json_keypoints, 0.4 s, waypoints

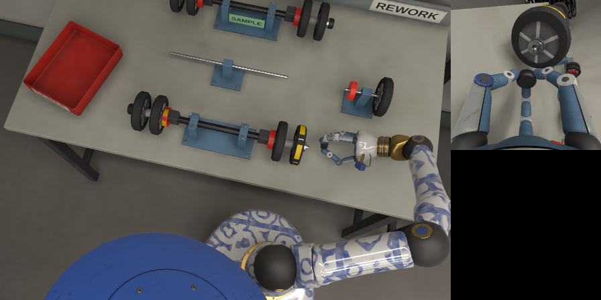R 446 -104 70, 2 91 -41, 87 18 45, 26, tips 0 -20 145, 19 12 146, -18 11 145. Base. Camera -12 115 1293, 30 5 -95, 19 -98 0
{"arm": {"points": [443.6, -213.2, 119.0, 426.6, -107.8, 59.6, 466.4, -99.6, 80.2], "thumb": [0.0, -19.9, 145.4], "index": [18.5, 11.5, 145.5], "middle": [-17.5, 10.9, 145.4]}, "base": [0.0, 0.0, 0.000]}

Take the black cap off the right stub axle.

{"arm": {"points": [473.2, -185.3, 149.3, 461.9, -113.2, 52.8, 488.8, -102.5, 62.5], "thumb": [0.0, 10.8, 126.8], "index": [-18.7, -11.0, 115.3], "middle": [18.6, -10.8, 115.2]}}
